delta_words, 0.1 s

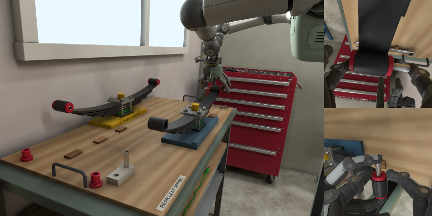R 244 164 1247, -23 82 -53, 35 57 74, 23, tips 0 -21 145, 23 98 133, 0 20 146, -23 102 129. L 274 196 1200, 24 82 51, -93 5 35, 84, tips 0 55 147, 23 -74 146, 0 -47 149, -23 -77 146. Base. Camera 343, 1 26 97, 100 -5 0

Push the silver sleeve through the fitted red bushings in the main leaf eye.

R right 0 open 1t500500500i500504496m500500500r500500500 L right 3 down 1 near 1 tipaway 0 close 16t500470498i500500500m500542491r500503501 B500500500
